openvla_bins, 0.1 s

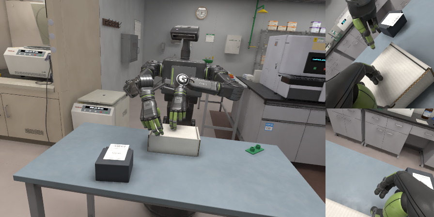R -10 93 871, 35 86 36, -12 43 -90, 25, tips 15 25 124, 23 65 125, 6 65 125, -10 40 66, -21 39 60. L 60 77 1016, 1 95 30, 23 -30 93, 56, tips 15 -11 124, 24 -82 125, 6 -80 126, -9 -41 63, -21 -39 57. Base. Camera 1342, 7 -95 -31

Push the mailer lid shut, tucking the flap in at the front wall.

119 122 128 128 128 128 60 128 128 128 128 128 128 128 128 128 128 128 128 128 128 128 128 129 129 131 130 126 160 128 128 128 128 128 128 128 128 128 128 128 128 128 128 128 128 128 128
